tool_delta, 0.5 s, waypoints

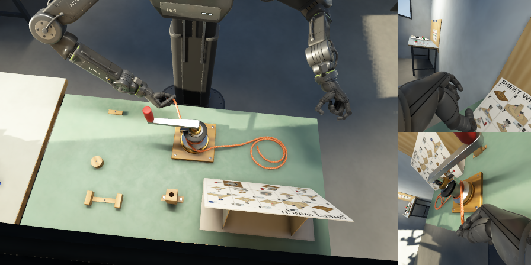R -64 935 578, 94 10 33, 20 61 -76, 0, tips 12 41 103, 19 36 103, 5 40 104, -8 36 47, -18 35 43. L 441 738 390, -28 57 -77, -94 0 34, 26, tips 13 -13 90, 14 -66 91, 6 -37 62, -9 -34 55, -19 -34 49. Camera 1819, 4 91 41, 100 -4 0

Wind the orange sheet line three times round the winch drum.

R538510615490457523500t505527483i495487493m498484490r500500500l500499500 L500500500500500500501t500500501m500500500r500500499l500500499
